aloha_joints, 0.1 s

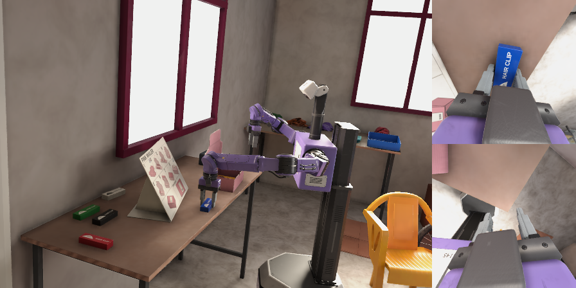R joints 106 70 103 126 -14 -140 95, 369 -250 172, 0 0 -100, 34 -94 0, 54. L joints 107 55 65 74 -47 -100 -55, 580 407 17, 0 0 -100, -98 20 0, 44. Torso joints 563. Base. Camera 489 2154 731, 4 -97 -23, -99 -7 9
[1.868, 0.965, 1.142, 1.289, -0.823, -1.743, -0.958, 0.46, 1.854, 1.217, 1.799, 2.192, -0.243, -2.446, 1.649, 0.58, 0.563, 0.000, 0.000, 0.000]

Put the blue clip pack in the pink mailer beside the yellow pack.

[1.869, 0.966, 1.142, 1.290, -0.823, -1.743, -0.957, 0.43, 1.854, 1.217, 1.799, 2.192, -0.243, -2.446, 1.650, 0.58, 0.563, 0.000, 0.000, 0.000]
